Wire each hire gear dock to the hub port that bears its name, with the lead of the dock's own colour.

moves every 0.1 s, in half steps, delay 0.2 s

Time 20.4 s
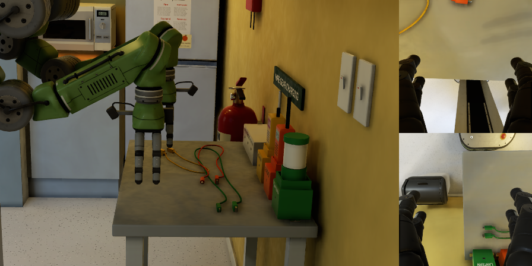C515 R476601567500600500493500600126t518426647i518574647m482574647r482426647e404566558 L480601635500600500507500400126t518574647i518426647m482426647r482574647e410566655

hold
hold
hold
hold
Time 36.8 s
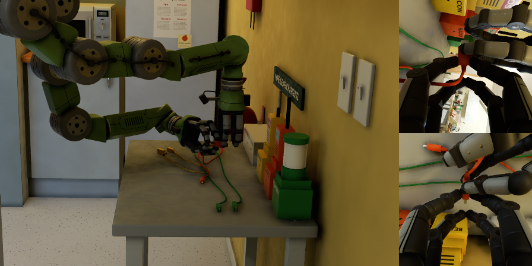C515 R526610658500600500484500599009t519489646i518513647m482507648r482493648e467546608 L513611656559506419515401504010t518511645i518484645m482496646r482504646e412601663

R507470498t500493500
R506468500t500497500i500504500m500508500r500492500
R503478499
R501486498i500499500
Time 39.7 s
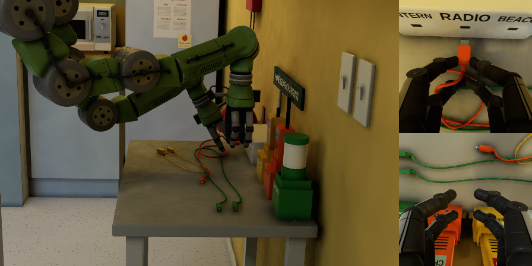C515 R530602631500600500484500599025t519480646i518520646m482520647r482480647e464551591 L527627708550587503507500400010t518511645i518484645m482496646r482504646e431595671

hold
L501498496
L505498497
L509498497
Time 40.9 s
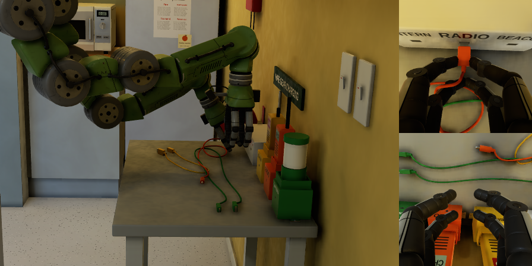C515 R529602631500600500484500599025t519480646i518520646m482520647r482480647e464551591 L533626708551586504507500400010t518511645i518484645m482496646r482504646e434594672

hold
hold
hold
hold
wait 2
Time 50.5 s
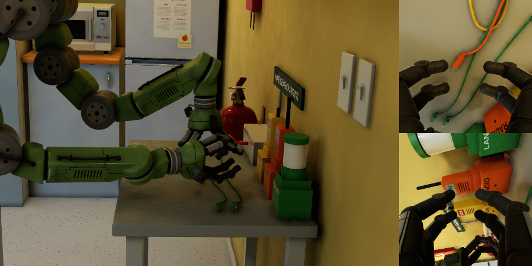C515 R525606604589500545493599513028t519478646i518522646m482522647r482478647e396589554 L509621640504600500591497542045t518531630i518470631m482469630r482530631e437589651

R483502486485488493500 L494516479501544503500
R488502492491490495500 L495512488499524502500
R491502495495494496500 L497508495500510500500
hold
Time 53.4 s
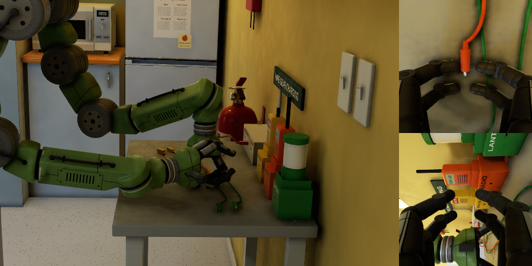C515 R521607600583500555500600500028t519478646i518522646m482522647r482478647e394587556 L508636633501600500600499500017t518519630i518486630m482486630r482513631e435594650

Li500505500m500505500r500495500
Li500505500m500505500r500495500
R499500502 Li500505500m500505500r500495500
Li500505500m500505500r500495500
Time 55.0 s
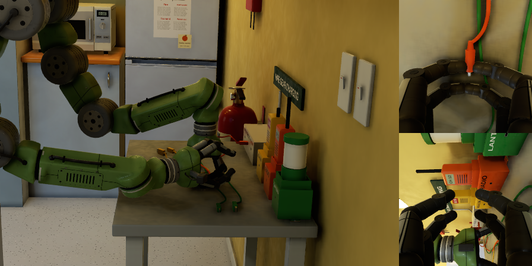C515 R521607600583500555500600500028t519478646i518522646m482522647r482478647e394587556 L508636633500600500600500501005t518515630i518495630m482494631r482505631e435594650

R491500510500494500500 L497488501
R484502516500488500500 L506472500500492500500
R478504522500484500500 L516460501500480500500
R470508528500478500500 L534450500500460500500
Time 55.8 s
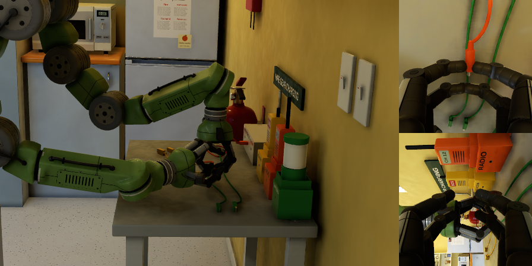C515 R513609609570500571500600500028t519478646i518522646m482522647r482478647e395587557 L518623634500600500591500541004t518515630i518494630m482494631r482505631e447586648

R471508537500474500500 L540462498501396498500
R481506540501478498500 L523470499501402498500
R491504543501482498500 L511476497501412498500
R503502545500488500500e519506500 L501484498500430500500e503472499
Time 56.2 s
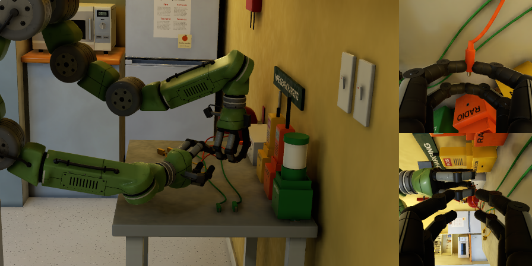C515 R507611615559500581499600500028t519478646i518522646m482522647r482478647e397587557 L527616633500600500548500588004t518515630i518494630m482494631r482505631e454578647

R510500541e531504501 L497488497500450500500e498484499
R513500531 L496492499500472500500
R510500520498498499500
R505498512
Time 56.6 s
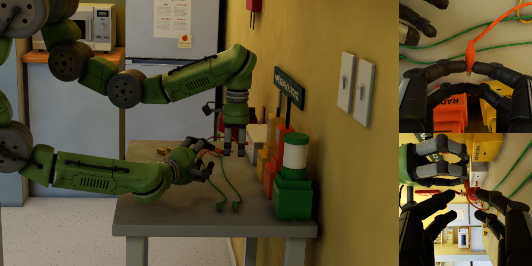C515 R509611625553500585500600501028t519478646i518522646m482522647r482478647e403589557 L528613633500600500504500600004t518515630i518494630m482494631r482505631e455573647

L497500501500500500500
hold
L497498501
Rt500502500i500498500m500497500r500503500
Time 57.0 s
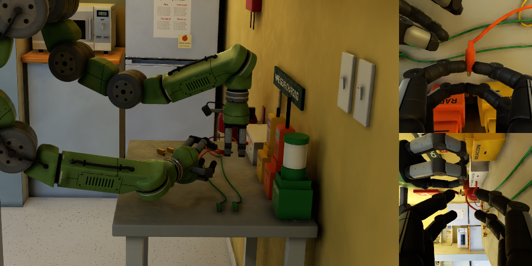C515 R509611626552500585500600500028t519478646i518522646m482522647r482478647e404589557 L528613633500600500503500600004t518515630i518494630m482494631r482505631e455573647

R501498504501500498500t500503499i500494499m500493498r500507498 L497496501
R505498512500502494500t500514495i500479492m500478491r500522491 L498494499
R509498524499502489500t500501500i500497499m500497499r500503499 L498492499
R511498533499502489500t500511496i500485494m500485494r500515494 L498490499
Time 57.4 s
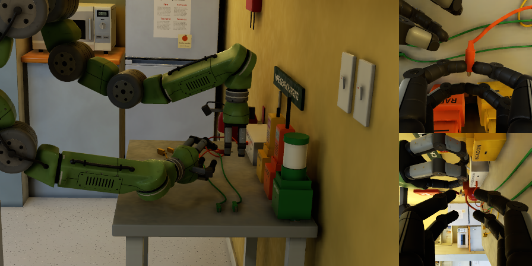C515 R510611627552499585502600500016t519483645i518515645m482513644r482487644e405589557 L528613633500600500503500600004t518515630i518494630m482494631r482505631e455572647

R514494534501502492500t500494503i500510504m500511504r500489504 L497492501
R513496531500502494500m500510504r500490504 L497494501
R511496524
R508498515
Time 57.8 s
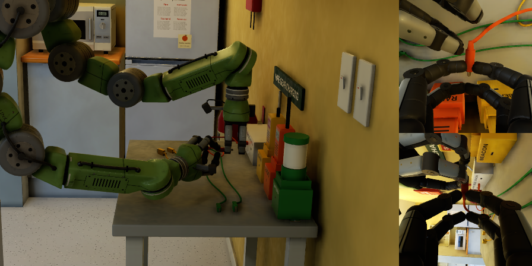C515 R513610634553496584508600500015t519483646i518514645m482514645r482486645e409591558 L528611633500600500503500600004t518515630i518494630m482494631r482505631e455572647

L498498499
R499498502
hold
hold
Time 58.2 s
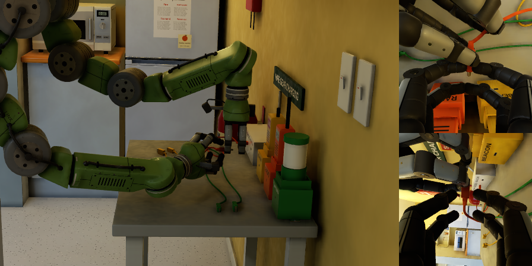C515 R514610636554496584509600500022t519481647i518519646m482519647r482481647e411591558 L528611633500600500503500600004t518515630i518494630m482494631r482505631e455572647

Rt500503500i500498500m500497500r500503500
Rt500505500i500496500m500495500r500505500
Rt500505500m500495500r500505500
Rt500505500i500496500m500495500r500505500
Rt500505500i500496500m500495500r500505500
Rt500505500i500496500m500495500r500505500
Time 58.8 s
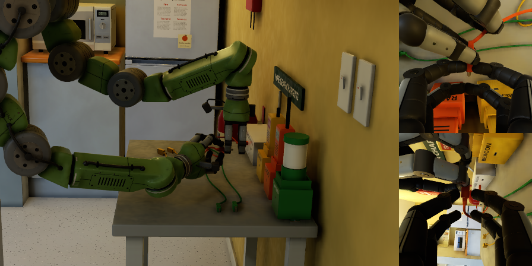C515 R514610636554496584509600500013t519486647i518515646m482514647r482486647e411591558 L528611633500600500503500600004t518515630i518494630m482494631r482505631e455571647

Rt500500499i500496501m500494500r500506500
Rt500499500i500501500m500494500r500506500
Rm500494500r500506500
Rm500493499r500507499
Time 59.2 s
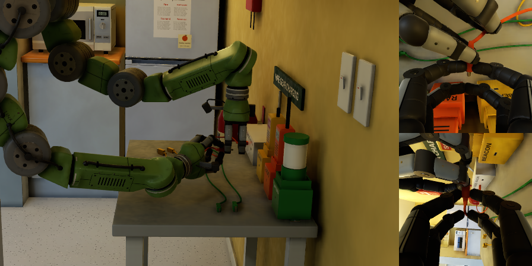C515 R514610636554496584509600500010t519487647i518513647m482509647r482491647e411591558 L528611633500600500503500600004t518515630i518494631m482494631r482505631e455572647

Rm500491499r500508499
Rt500517492i500476489m500474485r500526485
Rt500532480i500457471m500455464r500545464
Rt500541469i500448453m500446442r500554442
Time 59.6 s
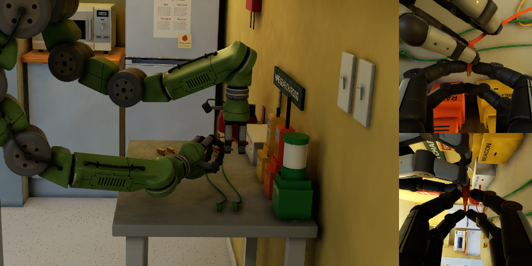C515 R514610636554496584509600500008t519489647i518512646m482507649r482492649e411591558 L528611633500600500503500600004t518515630i518494631m482494631r482505631e455572647

Rr500553444
Rm500449446r500550448
hold
hold
hold
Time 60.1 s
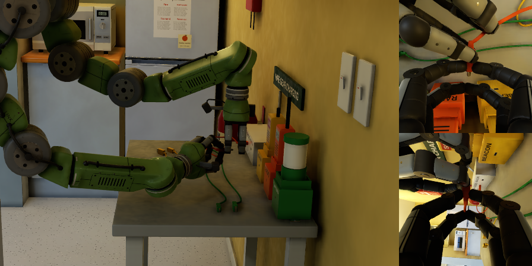C515 R514610636554496584509600500005t519491645i518511645m482505647r482496646e411591558 L528611633500600500503500600004t518515630i518494631m482494631r482505631e455572647

hold
hold
L497496501t501491496i500513492m500514492r500486492
Lt500501500i500501500m500501500r500499500
L497496501i500499500m500499500r500501500
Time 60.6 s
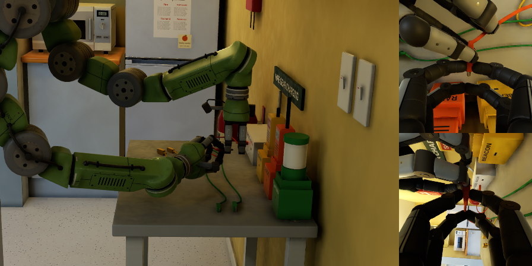C515 R514610636554496584509600500005t519491645i518511645m482505647r482496646e411591558 L528611633500600500503500600004t518515630i518494631m482494631r482505631e455572647

L498496499t500501499m500498500r500502500
L500494500t500501499i500499499m500498499r500502499
L500490500t500503499i500498499m500498499r500502499
L504480501t500508500i500488499m500488499r500512499
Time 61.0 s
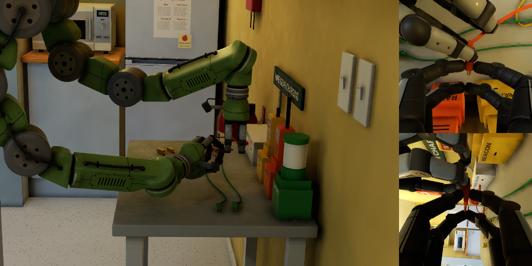C515 R514610636553496584509600500005t519491645i518511645m482505647r482496646e411591558 L528611633500600500503500600008t518517630i518492632m482492632r482507632e455571647

L506470500t500506501i500488500r500512500
L509468499t501502501r500510500
L506474500t501498501
Lt500497500
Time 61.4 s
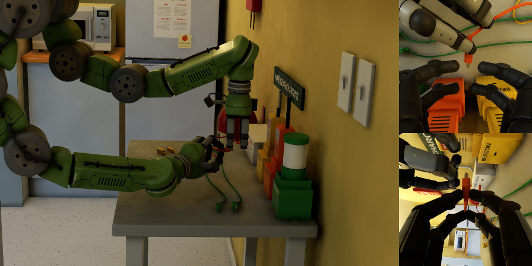C515 R514610636554496584509600500005t519491645i518512645m482505647r482496646e411591558 L530606633500600500503500600026t518523631i518481631m482482631r482518631e458568646

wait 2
Lt500499500
L497498501
R498500499498500499500 L499496510
R499500497494502500500 L501492523
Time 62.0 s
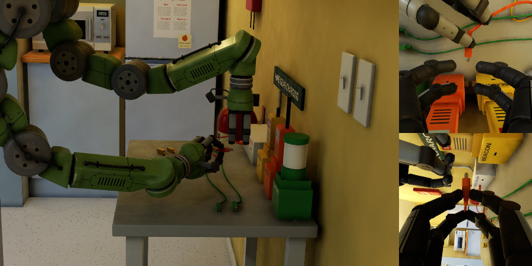C515 R514610636554496584509600500005t519491645i518511645m482505647r482496646e411591558 L530604633500600500503500600024t518520631i518480631m482480631r482520631e458566646

R501502492484506499500e498498499 L503488543e502484520
R504502489471508497500e492500498 L504488560e500478527
R507506483457512497500 L501488578
R511508478446516500500 L496492587
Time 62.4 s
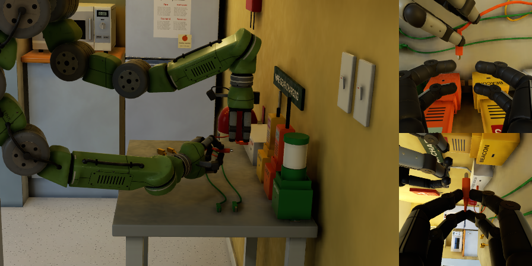C515 R515611635555502583509599492005t519491645i518511645m482505647r482496646e409590558 L531603639500600500503500600024t518520631i518480631m482480631r482520631e458564650

R514510475437514499500 L489496582
R516512476431512499500 L486498571
R518514476430508501500 L486502552
R520516477430504503500 L490500532
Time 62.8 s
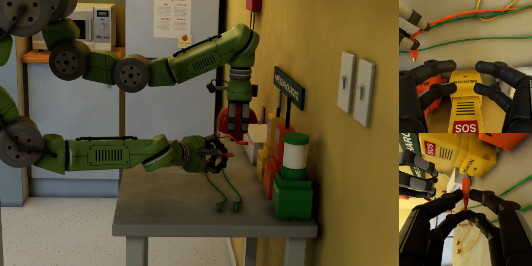C515 R518614630563532571508588454004t519491645i518511645m482505647r482496646e408581557 L530602656500600500503500600024t518520631i518480631m482480631r482520631e456564657

R522520478429502507500 L493502515
R524522478430500509500 L498500506
R526524479431498514500e565484539
R527526481432496516500 L498498499
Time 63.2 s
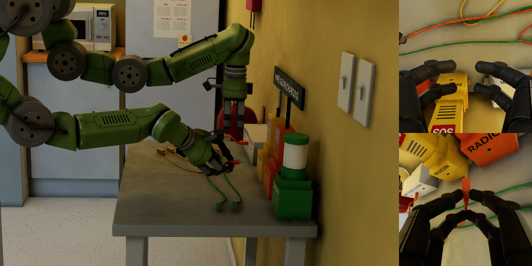C515 R522619625563562546506556417004t519491645i518511645m482505647r482496646e416573561 L528602662500600500503500600024t518520631i518480631m482480631r482520631e455564659

R528522486440494517500
R526518489451494516500
R523516493464494514500
R520510496476496509500
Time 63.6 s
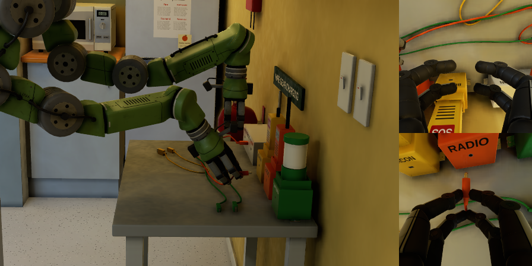C515 R527624622556581519505519402004t519491645i518511645m482505647r482496646e427571569 L528602662500600500503500600024t518520631i518480631m482480631r482520631e455564659

R516504497488498505500
R509500499
hold
hold
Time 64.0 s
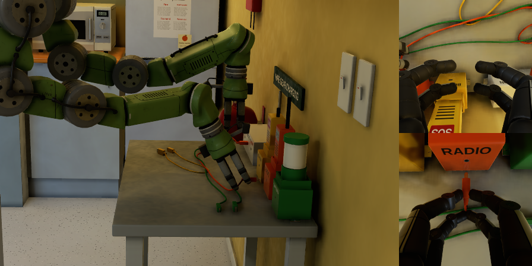C515 R532627620549587504507500400004t519491645i518511645m482505647r482496646e437568576 L528602662500600500503500600024t518520631i518480631m482480631r482520631e455564659

R498498499
hold
hold
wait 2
R499498497
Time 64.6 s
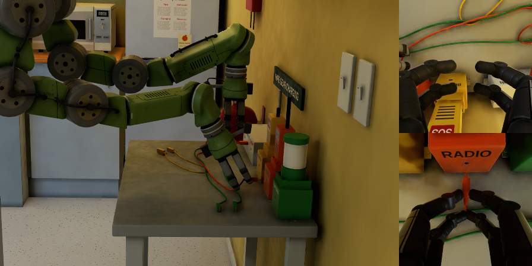C515 R533627620549587504507500400004t519491645i518511645m482505647r482496646e437568576 L528602662500600500503500600024t518520631i518480631m482480631r482520631e455564659

L497498497
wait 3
R501498498
R503498499500498500500
R507498498
R511498497500496500500
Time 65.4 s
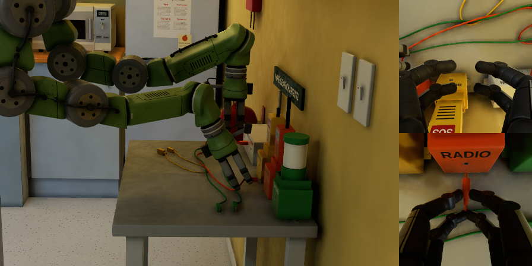C515 R533626620549587504507500400004t519491645i518511645m482505647r482496646e437568576 L528602662500600500503500600024t518520631i518480631m482480631r482520631e455564659

R513498498
R511498499
R508498501
R506498500
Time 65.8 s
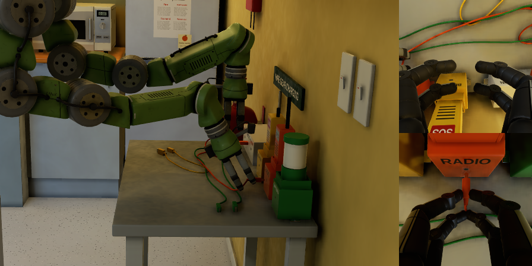C515 R535627620549587505510500400004t519491645i518511645m482505647r482496646e439567576 L528602662500600500503500600024t518520631i518480631m482480631r482520631e455564659

hold
hold
hold
R504498499
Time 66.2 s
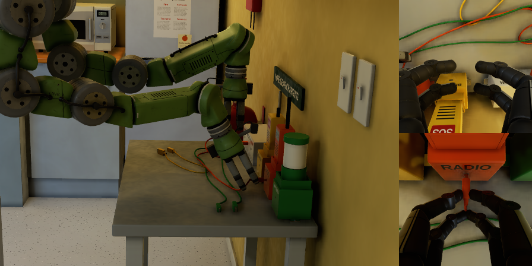C515 R537626620549587505509500400004t519491645i518511645m482505647r482496646e440567577 L528602662500600500503500600024t518520631i518480631m482480631r482520631e455564659

R509498499
R513498500
R517496499
R519496500
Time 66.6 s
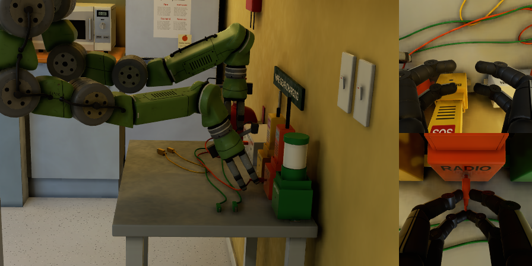C515 R537627620549587505509500400004t518491645i518512645m482505647r482496646e441567577 L528602662500600500503500600024t518520631i518480631m482480631r482520631e455564659

R521496500
hold
hold
hold
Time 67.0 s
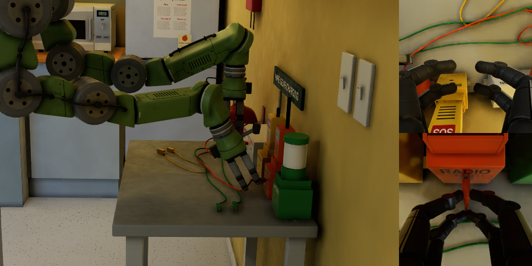C515 R539626620549587505510500400004t518491645i518512645m482505647r482496646e443567578 L528602662500600500503500600024t518520631i518480631m482480631r482520631e455564659

hold
R506496500
R502498501
R498498499500500500500
R494498498
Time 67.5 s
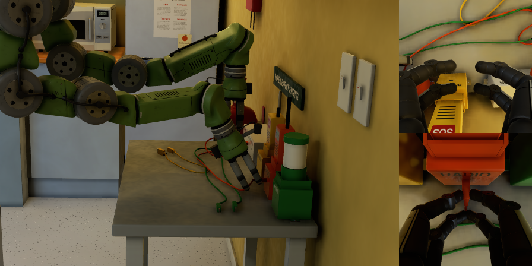C515 R539627620549587505509500400004t518491645i518512645m482505647r482496646e442567577 L528602662500600500503500600024t518520631i518480631m482480631r482520631e455564659

hold
hold
hold
Lt500502502i500498502m500498502r500502502
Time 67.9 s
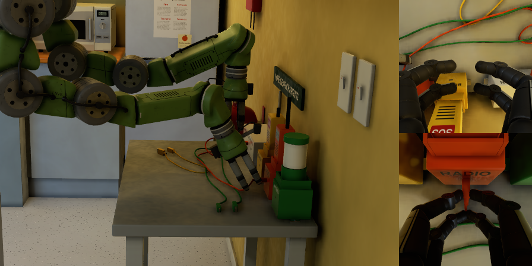C515 R539627620549587505509500400004t518491645i518512645m482505647r482496646e442567577 L529602662500600500503500600024t518520631i518480631m482480631r482520631e455564659

R496500499 Lt500513511i500487511m500487511r500513511
Lt500533517i500467517m500467517r500533517
Lt500544513i500459513m500458513r500541513
Lt500539504i500464505m500464505r500536505
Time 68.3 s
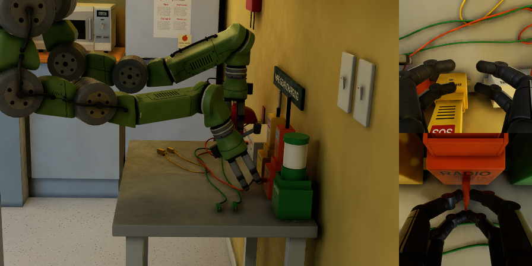C515 R539627620549587505509500400004t519491645i518512645m482505647r482496646e442567577 L528602662500600500503500600039t518528638i518472638m482473638r482528638e455564659

Lt500523499i500475499m500475499r500524499
Li500487498
hold
hold
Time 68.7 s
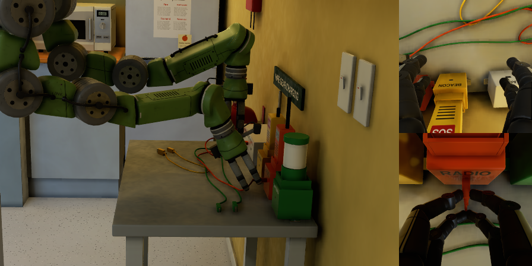C515 R539627620549587505509500400004t519491645i518512645m482505647r482496646e442567577 L528602662500600500503500600124t518571647i518431648m482432648r482568648e455564659

Rt500534475i500452460m500451453r500546456 L496498499498494499500t500491500i500505500m500506500r500495500
Rt500515490i500472483m500473479r500524482 L494498498495486496500t500487500i500511500m500512500r500489500
Rt500491500i500503499m500508497r500490499 L492498498491474495500i500512500m500512500r500489500
R498498499t500482502i500516501m500521499r500476501 L490500499487464494500t500492499i500511499m500511499r500490499
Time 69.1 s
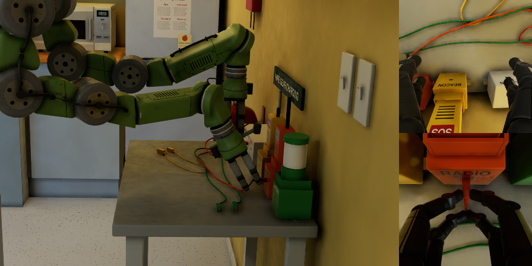C515 R539627620549587505509500400005t519491645i518512645m482506647r482496646e442567577 L528602662500600499500501600123t518569647i518430647m482430647r482570647e455564659

R496494501t500481502i500519501m500524500r500472502 L488500498482454490500t500495500i500511500m500511500r500490500
R492488499t500487502i500516502m500519502r500479502 L486502498480448491500t500495500i500511500m500511500r500489500
R486480498t500497500i500506501m500507501r500493501 L486502498477446493500t500495500i500512500m500512500r500489500
R482472496500498500500i500500501 L488502498475444494500t500493500i500512500m500512500r500489500
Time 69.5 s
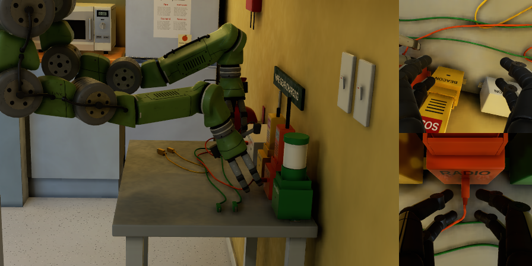C515 R538626620549587505509500400037t519473647i518526646m482525646r482475646e442567577 L527602661508599490473512596097t518558647i518445647m482445647r482556647e450566661

R482470492497494503500i500498500m500499500r500502500 L488502498474446496500t500493500i500512500m500512500r500489500
R483468488492490504500 L486502498473446498500t500492500i500512500m500512500r500489500
R486474483490484505500m500499500 L487502496471448499500t500492500i500512500m500512500r500488500
R491482481489480507500 L489502496470448501500t500491500i500512500m500512500r500488500
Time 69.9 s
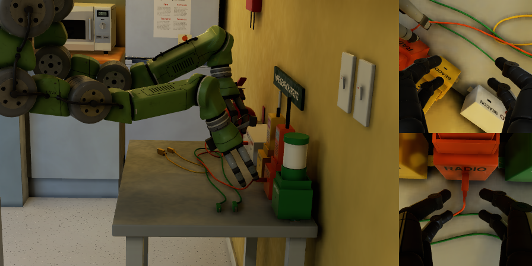C515 R535621619548588505512499401040t519472647i518528647m482528647r482471647e439566576 L525603661518596478440529574075t518550647i518459647m482459647r482543647e443569663

R493490477487476508500 L489504496467448504500t500491500i500512500m500512500r500488500
R495490475487474508500 L489504496467450506500t500489500i500510500m500507500r500488500
R495492475487474508500 L486504498467452506500t500488500i500505500m500505500r500494500
R495492477489474509500 L486502498466452508500t500488500i500504500m500504500r500495500
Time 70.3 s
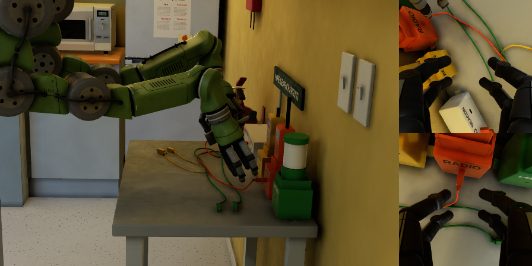C515 R533618615542591504530491405040t519472647i518528647m482528647r482472647e439563574 L523604660528589464415541534046t518537647i518474647m482474647r482527647e434572665

R495492477489474509500 L486502498463452509500t500498499m500503499r500497499
R495492475489474509500 L489502496463454511500t500493498i500513496m500513496r500486496
R495494475489474509500e509496499 L487504496460456513500t500497500i500501500m500501500r500499500e469498499
R495496475489474507500 L489504496460458515500t500496501
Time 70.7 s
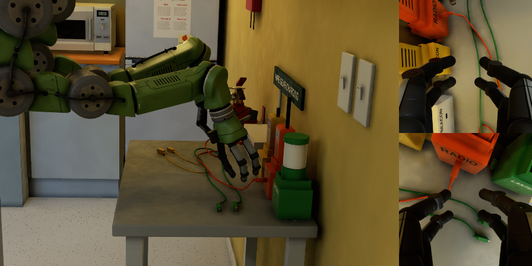C515 R533616611537593504546486412040t519472647i518528647m482528647r482472647e440562573 L521604659536581454408539498034t518528646i518478647m482478646r482522646e428574665

R496496478489472507500 L489504496460460515500t500500501i500497501m500498501r500503501
R495498477489472509500 L487504496459460516500t500498500i500497501m500497501r500503501
R495496477491474510500 L486502498457462518500
R495496477491474508500 L487504496457464518500
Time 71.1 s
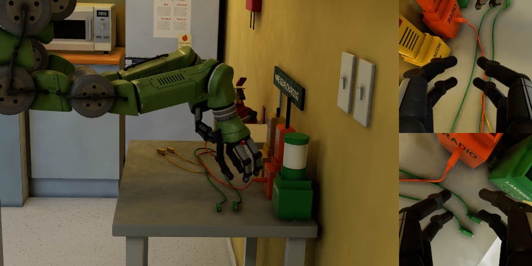C515 R532616605530595503565482426040t519472647i518528647m482528647r482472647e443561572 L519605658544569443412521456028t518524647i518480646m482480646r482520646e420574664

R495496477493474508500 L489506496456466520500i500499500r500501500
R495498475493472510500 L489504496455466522500
R495498475493472510500 L489502496453468523500
R495498475493472508500 L487504496453470523500
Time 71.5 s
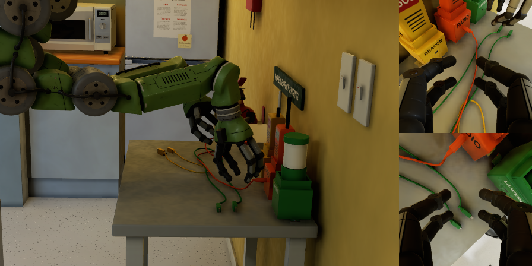C515 R531615601523597503579483441040t519472647i518528647m482528647r482472647e445560571 L517606658551557435426491434028t518522647i518478647m482478647r482522647e416575663

R495498477493472508500 L489504496453474523500
R495500477493472508500 L489504496452476525500
R495502477495472509500 L489504496450478526500
R495500477495472509500 L487504496449480528500
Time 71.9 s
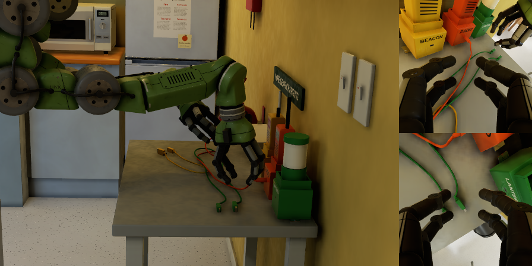C515 R530616596516599502590486459040t519472647i518528647m482528647r482472647e447559570 L515606657556542429444456430028t518522647i518478647m482478647r482522647e413575663

R495500475495472509500 L489504496449482528500
R495502477495472509500 L489504494449482528500
R495504477497472510500 L489504496451484529500
R495504477497472510500 L487504496449488528500
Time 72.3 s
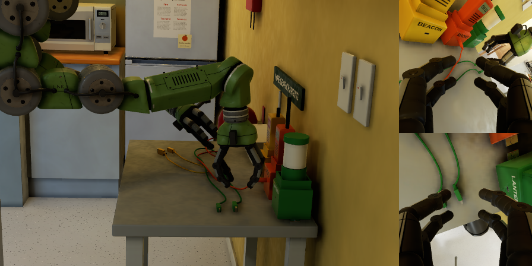C515 R529616591510600501597491479040t519472647i518528647m482528647r482472647e449558569 L513607656560526424465423446028t518522647i518478647m482478647r482522647e412575662

R495504477497474510500 L489504496449492528500
R494506479498474508500 L489504494449494528500
R495510482499478508500 L490504497454494527500
R498510487500484506500 L490504497461496523500
